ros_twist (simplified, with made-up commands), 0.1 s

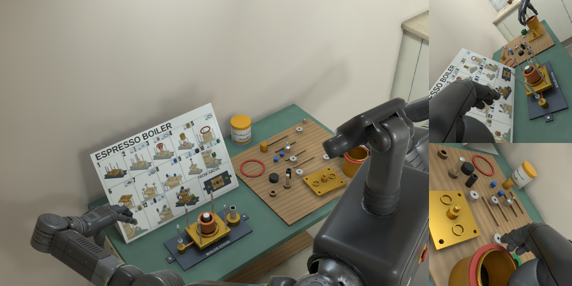R 225 -546 89, 2 -10 -99, 99 11 1, 96, tips 14 -9 124, 22 105 125, 4 99 126, -12 100 121, -18 34 63. L 595 193 209, -4 -28 -96, 10 95 -28, 96, tips 15 12 123, 21 -106 124, 4 -106 125, -13 -107 122, -28 -104 102. Base. Camera -147 727 1281, 45 -60 -66, -83 -56 -6

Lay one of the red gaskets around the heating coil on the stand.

right_twist: {linear: {x: 0.000, y: 0.000, z: 0.000}, angular: {x: 0.00, y: 0.00, z: 0.00}}
right_gripper: {position: 0.093}
right_thumb: {thumb_x: -0.001, thumb_y: 0.036, thumb_z: 0.008}
right_index: {index_x: 0.000, index_y: 0.000, index_z: 0.000}
right_middle: {middle_x: -0.003, middle_y: -0.017, middle_z: 0.003}
right_ring: {ring_x: 0.000, ring_y: 0.000, ring_z: 0.000}
right_little: {little_x: 0.000, little_y: 0.000, little_z: 0.000}
left_twist: {linear: {x: 0.000, y: 0.000, z: 0.000}, angular: {x: 0.00, y: 0.00, z: 0.00}}
left_gripper: {position: 0.096}
left_thumb: {thumb_x: 0.000, thumb_y: 0.000, thumb_z: 0.000}
left_index: {index_x: 0.000, index_y: 0.000, index_z: 0.000}
left_middle: {middle_x: 0.000, middle_y: 0.000, middle_z: 0.000}
left_ring: {ring_x: 0.000, ring_y: 0.000, ring_z: 0.000}
left_little: {little_x: 0.000, little_y: 0.000, little_z: 0.000}
cmd_vel: {linear: {x: 0.000, y: 0.000}, angular: {z: 0.00}}
